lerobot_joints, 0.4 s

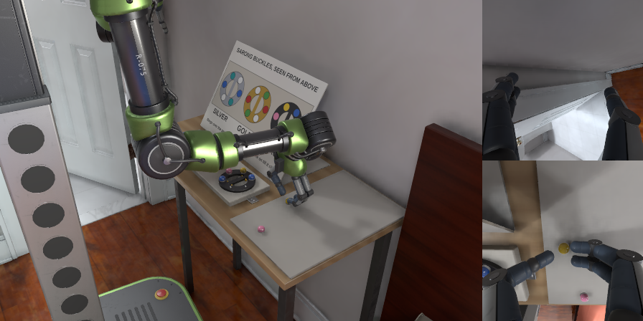R joints 7 -1 92 38 -103 75, 433 -194 19, 0 0 -100, 23 -97 0, 22, tips 0 -20 129, 12 19 130, -12 19 130. L joints 57 28 89 9 -107 12, 452 762 259, 41 63 -66, -16 -66 -73, 126, tips 0 75 145, 12 -74 147, -12 -74 147. Torso joints 694. Base. Camera -102 -991 749, 38 75 -54, 89 -45 -1
{"right_j1.pos": 6.5, "right_j2.pos": -1.4, "right_j3.pos": 91.5, "right_j4.pos": 38.1, "right_j5.pos": -102.9, "right_j6.pos": 74.5, "right_grip.pos": 17, "right_thumb_x.pos": 0.0, "right_thumb_y.pos": -20.3, "right_thumb_z.pos": 129.1, "right_index_x.pos": 11.5, "right_index_y.pos": 18.7, "right_index_z.pos": 130.4, "right_middle_x.pos": -11.5, "right_middle_y.pos": 18.5, "right_middle_z.pos": 130.3, "left_j1.pos": 57.2, "left_j2.pos": 27.7, "left_j3.pos": 88.6, "left_j4.pos": 9.1, "left_j5.pos": -106.7, "left_j6.pos": 12.3, "left_grip.pos": 100, "left_thumb_x.pos": 0.0, "left_thumb_y.pos": 75.2, "left_thumb_z.pos": 145.4, "left_index_x.pos": 11.5, "left_index_y.pos": -74.1, "left_index_z.pos": 146.5, "left_middle_x.pos": -11.5, "left_middle_y.pos": -74.1, "left_middle_z.pos": 146.5, "t1.pos": 693.8, "forward.pos": 0.0, "left.pos": 0.0, "turn_left.pos": 0.0}

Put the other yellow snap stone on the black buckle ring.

{"right_j1.pos": 6.6, "right_j2.pos": -1.2, "right_j3.pos": 89.1, "right_j4.pos": 37.8, "right_j5.pos": -101.1, "right_j6.pos": 73.1, "right_grip.pos": 8, "right_thumb_x.pos": 0.0, "right_thumb_y.pos": -13.8, "right_thumb_z.pos": 129.1, "right_index_x.pos": 11.5, "right_index_y.pos": 11.2, "right_index_z.pos": 130.4, "right_middle_x.pos": -11.5, "right_middle_y.pos": 11.0, "right_middle_z.pos": 130.4, "left_j1.pos": 57.2, "left_j2.pos": 27.7, "left_j3.pos": 88.6, "left_j4.pos": 9.1, "left_j5.pos": -106.7, "left_j6.pos": 12.3, "left_grip.pos": 100, "left_thumb_x.pos": 0.0, "left_thumb_y.pos": 75.2, "left_thumb_z.pos": 145.4, "left_index_x.pos": 11.5, "left_index_y.pos": -74.1, "left_index_z.pos": 146.5, "left_middle_x.pos": -11.5, "left_middle_y.pos": -74.1, "left_middle_z.pos": 146.5, "t1.pos": 693.9, "forward.pos": 0.1, "left.pos": 0.0, "turn_left.pos": 0.0}
